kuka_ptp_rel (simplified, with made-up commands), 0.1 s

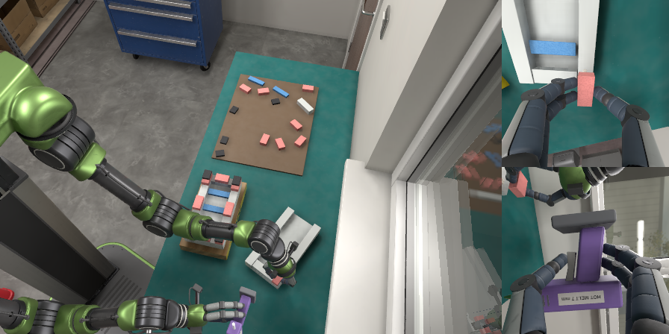R joints -33 17 99 3 -66 -4, 654 167 217, 80 61 1, -1 0 100, 47, tips 0 -34 146, 12 32 147, -12 28 147. L joints 15 29 84 14 -76 160, 681 350 91, 0 1 -100, 99 -11 0, 20, tips 0 19 145, 12 -19 146, -12 -18 146. Torso joints 577. Base. Camera 797 -2 1302, -29 45 -84, 83 55 1

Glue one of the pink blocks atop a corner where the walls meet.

R: PTP_REL {A1 0.21, A2 -0.19, A3 0.32, A4 0.25, A5 -0.05, A6 -0.16}
R: GRIP(32.4)
L: PTP_REL {A1 -0.23, A2 -0.08, A3 0.30, A4 -0.25, A5 -0.13, A6 0.20}
L: GRIP(5.2)
SET_base({forward 0.1, left 0.4, turn_left 0.04})
